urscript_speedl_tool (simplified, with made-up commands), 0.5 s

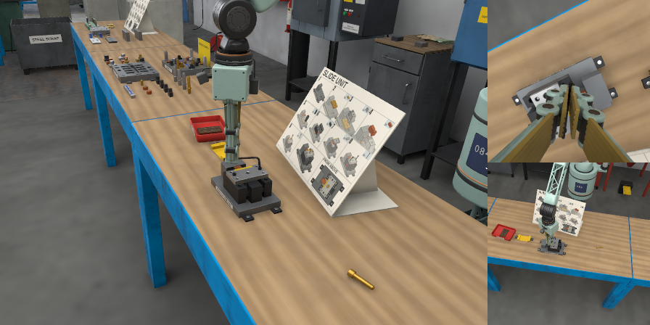R -23 463 911, -1 100 -1, 12 1 99, 3. Camera 580, 1 47 88, 100 -1 0

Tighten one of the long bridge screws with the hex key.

speedl(in_tool([-0.035, 0.095, -0.001, 0.00, -0.01, 1.41]), a=5)
rq_move(255)
